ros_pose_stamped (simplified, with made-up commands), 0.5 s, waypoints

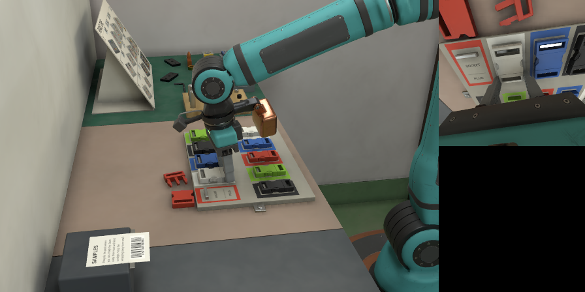R 521 -105 28, -13 0 -99, 2 -100 0, 47. Camera 756 857 614, -20 -86 -47, -97 23 -1
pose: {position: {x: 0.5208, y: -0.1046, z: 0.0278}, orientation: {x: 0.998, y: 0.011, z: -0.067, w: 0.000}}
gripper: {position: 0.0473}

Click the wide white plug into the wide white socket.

pose: {position: {x: 0.5187, y: -0.1046, z: 0.0283}, orientation: {x: 0.998, y: 0.011, z: -0.069, w: 0.002}}
gripper: {position: 0.0623}
